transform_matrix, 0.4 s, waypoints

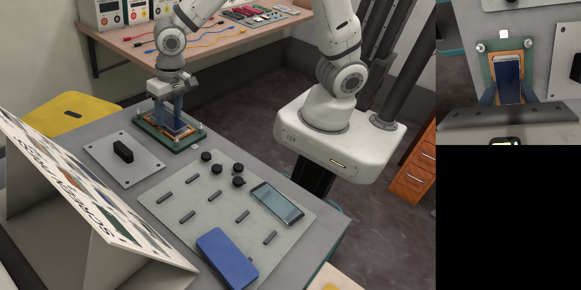R 449 -297 43, 0 0 -100, 100 -4 0, 52. Camera 943 222 544, -63 -44 -63, -64 76 11
matrix: 0.040 0.999 0.003 0.449 0.999 -0.040 -0.001 -0.297 -0.001 0.003 -1.000 0.043; gripper: 0.052

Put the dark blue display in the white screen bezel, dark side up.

matrix: 0.040 0.999 0.003 0.450 0.999 -0.040 -0.002 -0.297 -0.002 0.004 -1.000 0.033; gripper: 0.048
